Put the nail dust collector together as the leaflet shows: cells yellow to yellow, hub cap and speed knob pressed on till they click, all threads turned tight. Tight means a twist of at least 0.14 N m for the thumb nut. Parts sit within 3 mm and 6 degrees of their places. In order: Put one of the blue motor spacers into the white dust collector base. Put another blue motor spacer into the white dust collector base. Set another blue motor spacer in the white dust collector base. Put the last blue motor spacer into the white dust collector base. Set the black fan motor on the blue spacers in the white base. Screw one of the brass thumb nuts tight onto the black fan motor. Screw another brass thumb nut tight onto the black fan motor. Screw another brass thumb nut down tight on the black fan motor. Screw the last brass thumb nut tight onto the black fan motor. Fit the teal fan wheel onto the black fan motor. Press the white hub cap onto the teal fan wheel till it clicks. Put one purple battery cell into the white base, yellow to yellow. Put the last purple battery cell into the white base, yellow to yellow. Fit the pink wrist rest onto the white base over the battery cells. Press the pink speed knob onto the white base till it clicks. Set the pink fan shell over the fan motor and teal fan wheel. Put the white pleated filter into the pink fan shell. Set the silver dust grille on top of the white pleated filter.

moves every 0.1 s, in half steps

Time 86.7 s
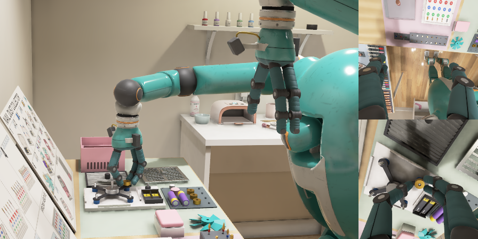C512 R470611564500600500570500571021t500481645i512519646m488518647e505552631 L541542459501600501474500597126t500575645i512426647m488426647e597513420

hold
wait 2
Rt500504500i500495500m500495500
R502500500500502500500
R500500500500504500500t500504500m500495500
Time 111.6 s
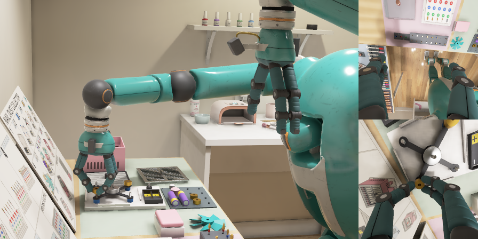C512 R454609541499600500599501488011t500486644i512514646m488513646e503551599 L541542459501600501474500597126t500575645i512426647m488426647e597513420

R500510500
R500510500
R500510500
R500510500
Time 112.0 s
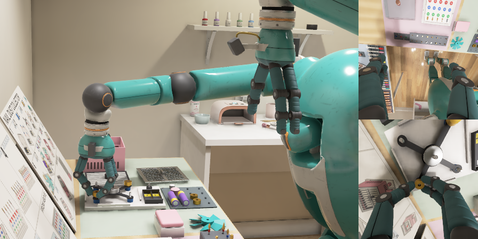C512 R454611541499600500599501487010t500486644i512514646m488513645e503552598 L541542459501600501474500597126t500575645i512426647m488426647e597513420

R500500500
hold
hold
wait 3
R500500500500508500500t500511496i500490496m500494498
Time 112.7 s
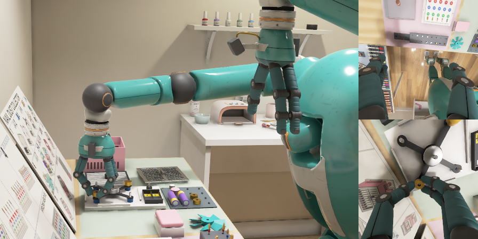C512 R454611541499600500599500487011t500485645i512513646m488513645e503552598 L541542459501600501474500597126t500575645i512426647m488426647e597513420

R500500502500544500500t500514494i500488495m500491497
R500500502500584500500
R500500502500604502500t500514494i500488495m500490496
R502500502498608502500
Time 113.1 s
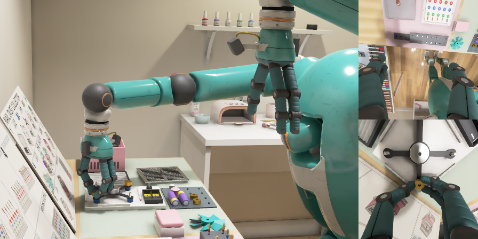C512 R454611541500600500580501440010t500486644i512513645m488513646e503553598 L541542459501600501474500597126t500575645i512426647m488426647e597513420

R502500502498608502500
R502500500500608500500e500500498
R502500500500608500500
R502500500500610500500t500513495i500489496m500491497
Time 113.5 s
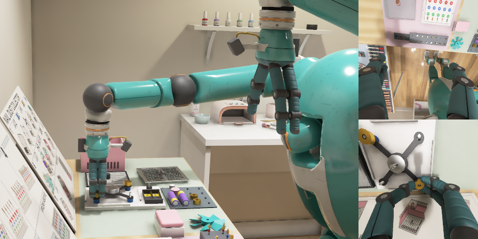C512 R454611542500600501512501401009t500486644i512512645m488513645e503554599 L541542459501600501474500597126t500575645i512426647m488426647e597514420

R502500500498610502500
R502500500500608502500
R502500500500608500500t500513494i500490496
R502500498498608500500t500512495i500490496m500491497e502504498
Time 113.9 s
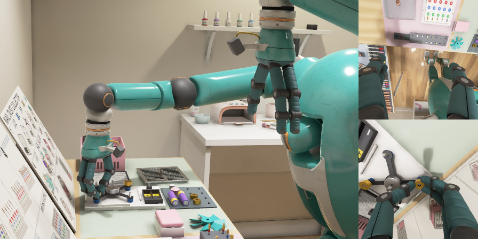C512 R455611541500600501437501423009t500486645i512512646m488513646e504557598 L541542459501600501474500597126t500575645i512426647m488426647e597514420

R502500498498608502500t500511495i500491496m500492497
R500500498500608502500
R500500498500608500500t500510496i500491497
R500500498500608500500
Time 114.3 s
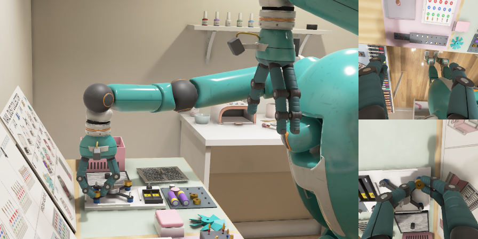C512 R455611541500600500400500492010t500486645i512513646m488513646e504558597 L541542459501600501474500597126t500575645i512426647m488426647e597513420

R500500498498608502500e500508498
R500500498498608502500
R500500498500608500500
R500500498500610500500t500509496i500492497m500493498
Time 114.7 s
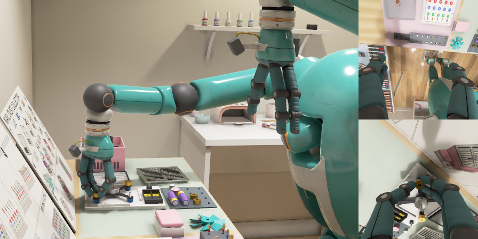C512 R455611541501600500425501566010t500486645i512513646m488513646e505560596 L541542459501600501474500597126t500575645i512426647m488426647e597513420

R498500498500610502500e502504496
R498500498500608502500
R498500500498608502500
R500500500498600502500
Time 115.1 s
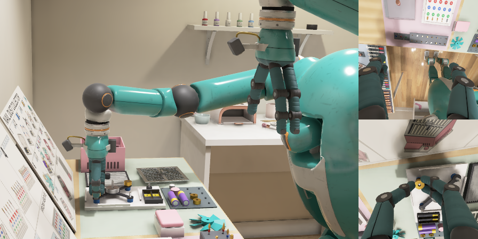C512 R454611540500600500496500600010t500486645i512513646m488513646e505562595 L541542459501600501474500597126t500575645i512426647m488426647e597513420

R500500500500564500500
hold
hold
hold
Rt500504499i500496499m500497499
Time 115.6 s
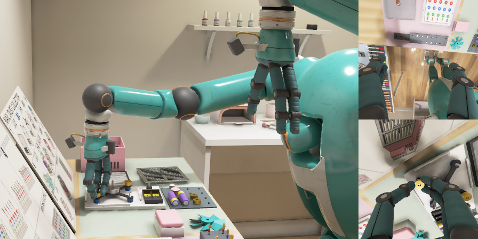C512 R454611540500600500524500597010t500486645i512513646m488513646e506562594 L541542459501600501474500597126t500575645i512426647m488426647e597513420

R500500500500498500500t500501500i500499500m500499500
R500498500500496500500t500499500i500501500m500502500
R500498500500488500500t500497500i500503500m500503500
R502498500500452500500m500503500
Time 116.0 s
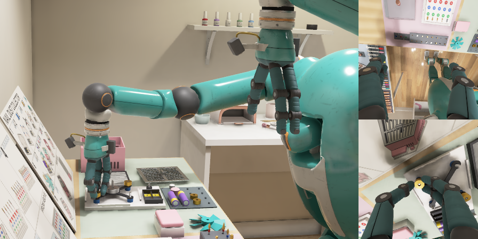C512 R454611540500600500522500598013t500484645i512514647m488515646e506562594 L541542459501600501474500597126t500575645i512426647m488426647e597513420

R502500500500412500500
R502500500500394498500i500501500e495486508
R502500500500392498500i500501499
R502500502500392498500i500500499
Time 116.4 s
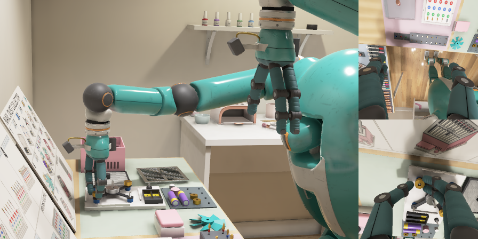C512 R455611540500600500460500592018t500482645i512517647m488517647e505560596 L541542459501600501474500597126t500575645i512426647m488426647e597514420

R500500502500390500500t500499500i500501500m500501500
R500500502500390500500
R502500502502390500500
R502500502502390498500t500499500
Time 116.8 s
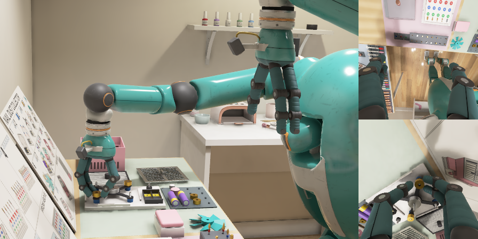C512 R455611541500600500403500524019t500481645i512518646m488518647e504559597 L541542459501600501474500597126t500575645i512426647m488426647e597514420

R500500502500392498500i500501500e496484504
R498500502500392498500
R498498502500390500500
R500500502500390500500
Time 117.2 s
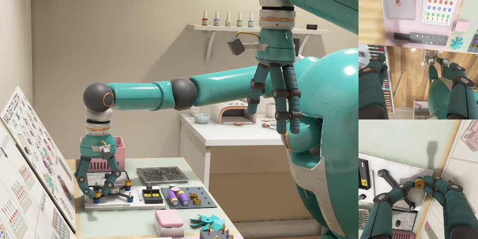C512 R455611541500600500416500446020t500481645i512518646m488518647e504557598 L541542459501600501474500597126t500575645i512426647m488426647e597513420

R498500502500392500500
R498500502502392498500
R496500502502390498500
R498500500500390500500
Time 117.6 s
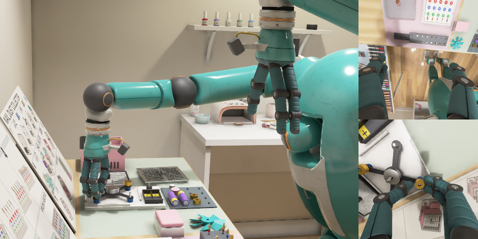C512 R455611542500600500482500402020t500481645i512518646m488518647e503555598 L541542459501600501474500597126t500575645i512426647m488426647e597513420

R498500500500390500500e496488504
R498500500502390500500
R496498498502392500500
R498500498502392498500
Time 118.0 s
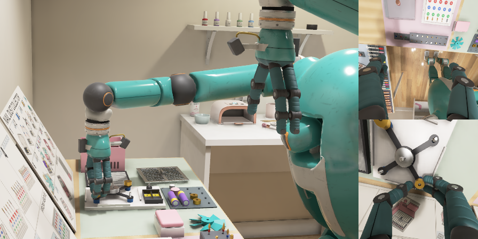C512 R454611542499600500559501419020t500481645i512518646m488518647e503553599 L541542459501600501474500597126t500575645i512426647m488426647e597513420

R500500498500390498500
R500500498500390498500
R500502498500390500500
R500500496500390500500
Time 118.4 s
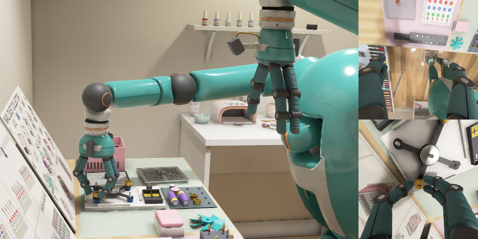C512 R454611541500600500599500488020t500481645i512518646m488518647e503553598 L541542459501600501474500597126t500575645i512426647m488426647e597513420

R500500498502396500500e498490498
R500500498502422500500
R500502500500450500500
R500504500500470500500
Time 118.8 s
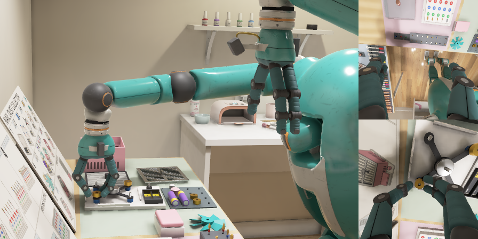C512 R454611541499600500589501545020t500481645i512518646m488518647e503552598 L541542459501600501474500597126t500575645i512426647m488426647e597513420

R500502500500482500500
R500500500500490500500
hold
hold
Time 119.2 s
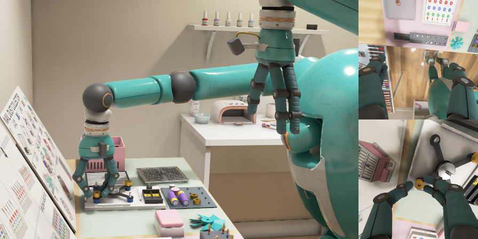C512 R454611541499600500585501553020t500481645i512518646m488518647e503552598 L541542459501600501474500597126t500575645i512426647m488426647e597513420

R500500500500502500500t500504500i500496500m500496500
R500500500500504500500t500505500m500495500
R500500500500506500500i500496500m500495500
R500500500500512500500t500501500i500501500m500499500
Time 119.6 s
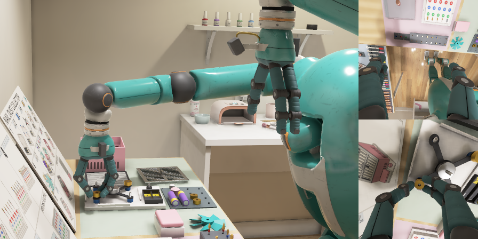C512 R454611541499600500586501552014t500484645i512516646m488515647e503552598 L541542459501600501474500597126t500575645i512426647m488426647e597513420

R500500500500548500500t500504498i500497499m500496498
R500502502500584500500t500508496i500494498m500493497
R500502502498602500500t500510496i500493498m500492497
R500500502498606500500t500510496i500493497e500500502
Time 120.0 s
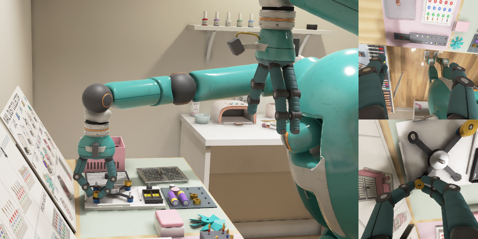C512 R454611541500600500600500501011t500486645i512514646m488513646e503553598 L541542459501600501474500597126t500575645i512426647m488426647e597513420

R500500502500606500500t500511495i500492497m500492497
R500500502500606502500t500512495m500491497
R502500502500606502500t500513495i500491497m500490496
R502498502498606500500
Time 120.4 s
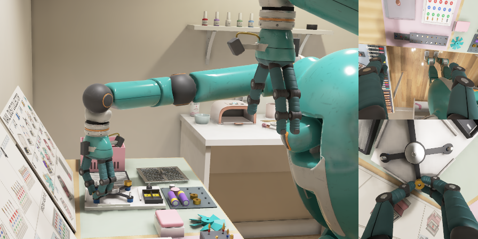C512 R454611541499600500571501430010t500486644i512513646m488513646e503554598 L541542459501600501474500597126t500575645i512426647m488426647e597513420

R502500502500606500500
R502500500500606500500e500500500
R502498500500606502500t500511495i500492497m500491497
R504498500500606502500m500492497
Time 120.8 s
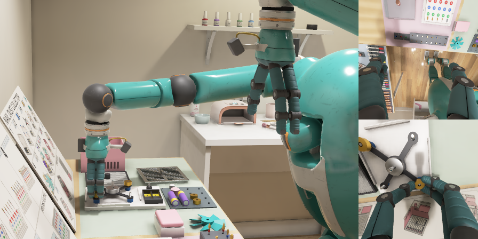C512 R454611542500600501510501401009t500487645i512513646m488513646e503555598 L541542459501600501474500597126t500575645i512426647m488426647e597514420

R502500500498606500500t500510495i500493497
R502500498498606500500t500510496
R502500498500606502500i500493498m500492497
R502500498500606502500t500509496i500494498m500493497
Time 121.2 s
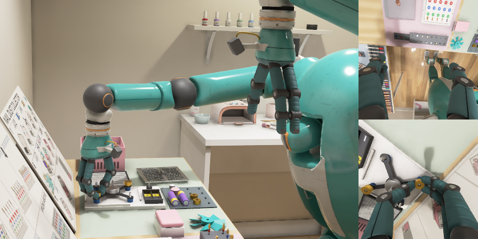C512 R455611542500600501429501429010t500486645i512513646m488513646e504557598 L541542459501600501474500597126t500575645i512426647m488426647e597514420

R502498498498606502500t500511496i500493498m500492497e500502500
R502498498498604500500
R500500496500604500500t500510496
R500500496500606500500t500508497i500494498m500494498
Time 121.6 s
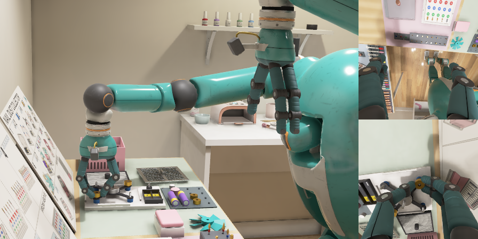C512 R455611541501600500400501500010t500486645i512513646m488513646e504558597 L541542459501600500474500597126t500575645i512426647m488426647e597513420

R500500498500606502500t500506497i500496498m500495498
R500500498500606502500t500507497i500495498m500494498
R498500498500606502500t500508497i500494498e502504496
R498500498498606502500t500509496m500493497
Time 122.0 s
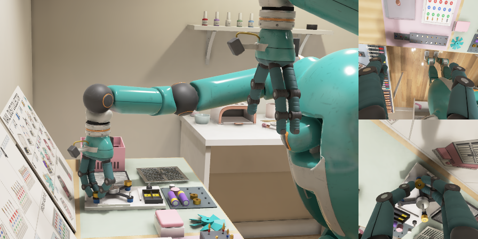C512 R455611541500600500429500571010t500486645i512514646m488513646e505560596 L541542459501600501474500597126t500575645i512426647m488426647e597513420

R498498498498606502500i500493497
R498498498500606500500
R498500500500606500500
R498500500500598502500m500492497
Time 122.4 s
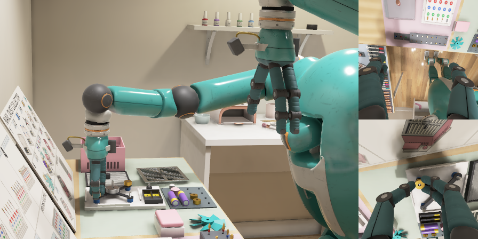C512 R455611540500600500490500600010t500486645i512514646m488513646e505562595 L541542459501600501474500597126t500575645i512426647m488426647e597513420

R498498500500562502500t500510496e500500500
R500498500500524500500t500508497i500494498m500493498
Rt500507497i500495498m500494498
hold
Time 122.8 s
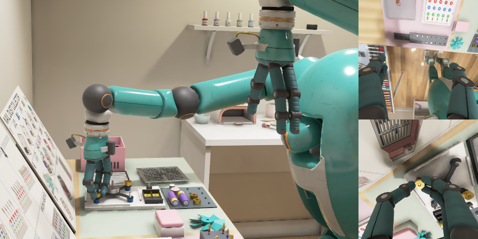C512 R454611540500600500528500596010t500486645i512514646m488513646e505562595 L541542459501600501474500597126t500575645i512426647m488426647e597513420

Rt500505498i500496499m500496499
R500498500500498500500t500502500i500499500m500499500
Rt500499500i500501500m500501500
R500498500500496500500t500498500i500502500m500502500
R500496500500486500500t500497499i500503499m500503499
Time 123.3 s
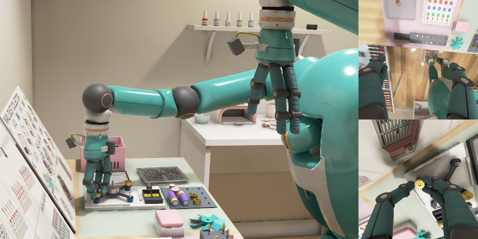C512 R454611540500600500526500596014t500485645i512516646m488515647e505562594 L541542459501600501474500597126t500575645i512426647m488426647e597513420

R502496500500450500500
R502500500500412500500
R502502502500394498500t500499500m500502500
R502500502500390498500t500499501i500500501
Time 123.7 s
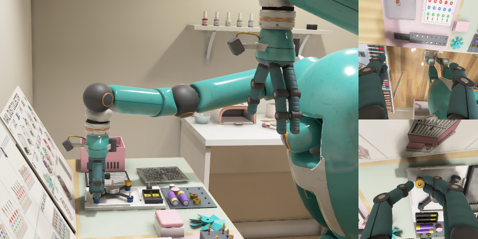C512 R455611540500600499472501596018t500482644i512518645m488517646e505561596 L541542459501600501474500597126t500575645i512426647m488426647e597513420

R502500502502390500500
R502500500502390500500t500499501i500500501e496486506
R500500502500390498500t500499500
R500498502500390498500i500501500
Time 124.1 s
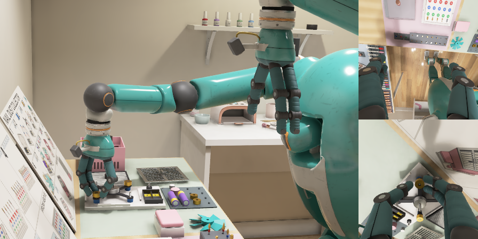C512 R455610541500600500411500545020t500481645i512518647m488518646e504559597 L541542459501600501474500597126t500575645i512426647m488426647e597513420

R500500502500390498500
R500500502500390500500
R500500504500390500500
R498500502502390498500
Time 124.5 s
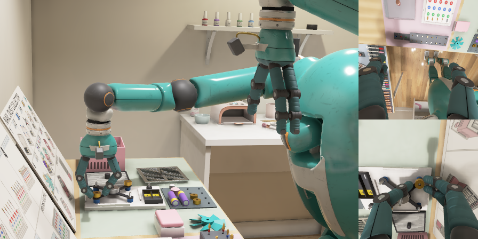C512 R455611541500600500406500465021t500481645i512519646m488518646e504558598 L541542459501600501474500597126t500575645i512426647m488426647e597513420

R498500500502390498500e496484500
R500500500500390500500
R498500502500390500500
R498498502502390498500
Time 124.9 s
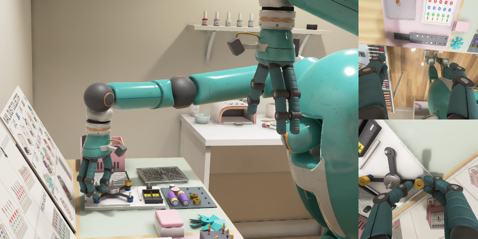C512 R455611541500600500461500408021t500481645i512519646m488518646e503555599 L541542459501600501474500597126t500575645i512426647m488426647e597514420

R498500500502390498500
R498500498500390498500
R496500500500390500500
R498500500500390500500
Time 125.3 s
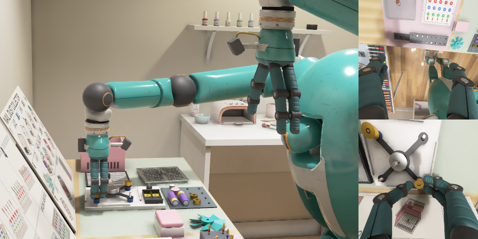C512 R454611541500600500541500409021t500481645i512519646m488518646e503554599 L541542459501600501474500597126t500575645i512426647m488426647e597514420

R498500498500390500500e500488500
R498500498502390498500
R498498498502390500500
R502502498500390498500
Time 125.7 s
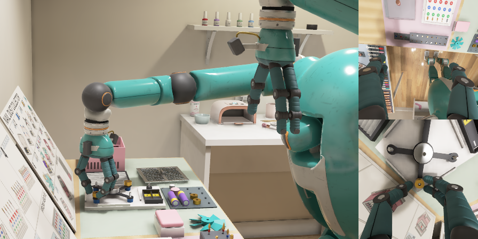C512 R454611541500600500595500468021t500481645i512519646m488518646e503552598 L541542459501600501474500597126t500575645i512426647m488426647e597513420

R500500498500390500500
R500500498500394500500
R500502498502418500500
R500504500502448500500
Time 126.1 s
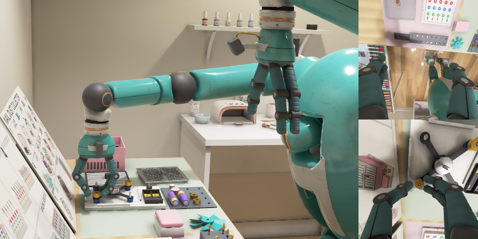C512 R454611541500600500592500539021t500481645i512519646m488518646e503552598 L541542459501600501474500597126t500575645i512426647m488426647e597513420

R500504500500470500500
R500500500500482500500
hold
R500500498500498500500
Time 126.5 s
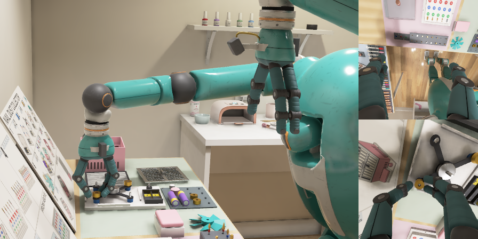C512 R454611541499600500585500553021t500481645i512519646m488518646e503552598 L541542459501600501474500597126t500575645i512426647m488426647e597513420

hold
R500500500
Rt500504500i500496500m500497500
Ri500495500m500496500
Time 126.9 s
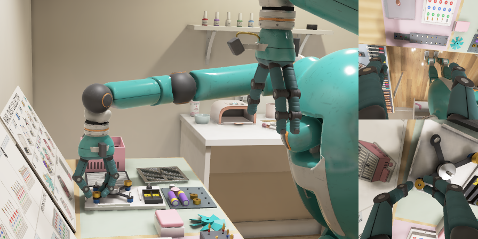C512 R454611541500600500584500554018t500482645i512517646m488517646e503552598 L541542459501600501474500597126t500575645i512426647m488426647e597513420

R500500500500502500500t500504500
R500500500500506500500t500503500i500496500m500496500
R500500500500514500500t500504498i500497498m500498499
R500500502500548500500t500510495i500492496m500493497e498496504
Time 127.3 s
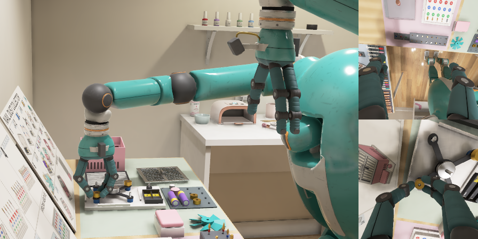C512 R454611541500600500589500545012t500485645i512514646m488514646e503552598 L541542459501600501474500597126t500575645i512426647m488426647e597513420

R500500502498584500500t500514493i500489495m500490495
R500500502498602500500m500490496
R500498502500606500500t500515493i500489496m500490496
R502498502500606502500t500515493m500489496
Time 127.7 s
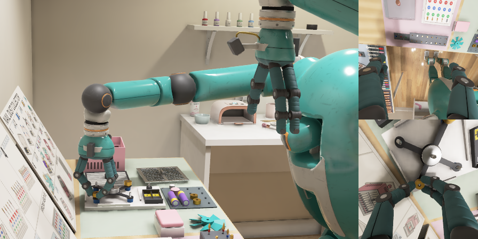C512 R454611541500600500596500472009t500487644i512513645m488513645e503553598 L541542459501600501474500597126t500575645i512426647m488426647e597514420

R502498502500606502500t500516493i500488496e500500502
R502498502498606500500
R502498502498606500500
R502498500500606500500
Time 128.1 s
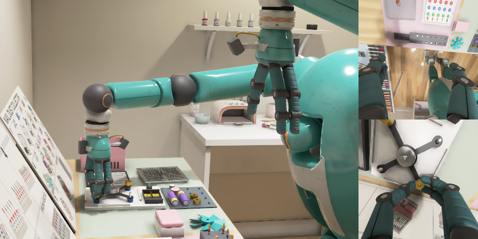C512 R454611542500600500548500412009t500487644i512513646m488513645e503554599 L541542459501600501474500597126t500575645i512426647m488426647e597513420

R502498500500606502500t500514494i500490496m500490496
R502498500500606502500
R502498500500606500500t500513494e500502500
R502498500498606500500m500491497
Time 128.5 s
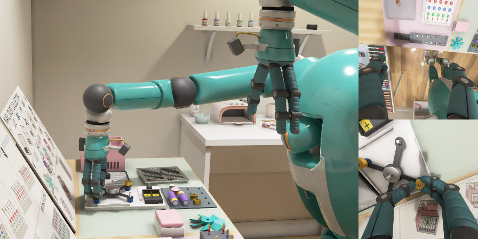C512 R455611542500600500472501404009t500487644i512513646m488513645e503555598 L541542459501600501474500597126t500575645i512426647m488426647e597513420

R502498498500606502500t500512495i500491497m500492497
R502498498500606502500
R502500498500608502500
R502500498498606500500i500492497e502502498
